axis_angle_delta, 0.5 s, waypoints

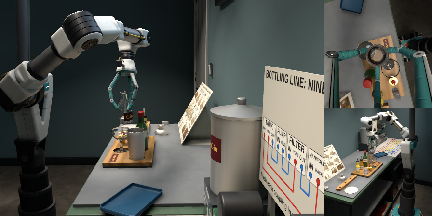R 439 -58 242, -4 -31 -95, -72 67 -19, 51, tips 0 -34 198, 28 14 199, -28 14 198. Base. Camera 615 -1276 481, -2 98 -19, 100 2 -2

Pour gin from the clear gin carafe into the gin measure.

position: 8.0 -10.9 1.1; rotation: -0.62 0.40 -0.68 6.8; gripper: 3.6; thumb: 0.1 2.9 -0.8; index: -3.4 -2.6 -1.4; middle: 2.5 -1.8 -1.0
base: 0.0 0.0 0.0
